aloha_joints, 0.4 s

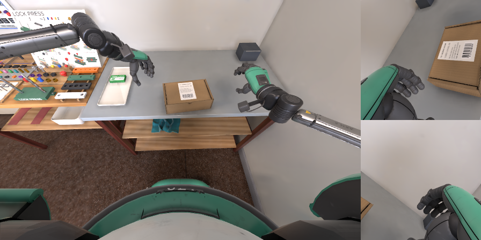R joints 15 76 -33 129 -19 -38 89, 522 -242 968, 66 8 -74, 73 12 67, 52, tips 15 13 124, 21 80 125, 4 80 125, -12 80 121, -28 82 110. L joints 102 58 -99 108 81 -50 19, 525 147 981, -1 1 -100, -81 59 1, 51, tips 15 -14 124, 21 -80 125, 4 -80 125, -12 -81 122, -28 -82 109. Torso joints 268. Base. Head 0 52. Camera 117 0 1307, 53 0 -85, 0 -100 0
[1.776, 1.005, -1.724, 1.890, 1.409, -0.881, 0.331, 0.54, 0.015, -0.014, 0.124, 0.021, -0.080, 0.125, 0.004, -0.080, 0.125, -0.012, -0.081, 0.122, -0.028, -0.082, 0.109, 0.253, 1.329, -0.572, 2.256, -0.333, -0.655, 1.551, 0.54, 0.015, 0.013, 0.124, 0.021, 0.080, 0.125, 0.004, 0.080, 0.125, -0.012, 0.080, 0.121, -0.028, 0.082, 0.110, 0.268, 0.000, 0.000, 0.000, -0.001, 0.907]

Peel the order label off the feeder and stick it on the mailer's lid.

done
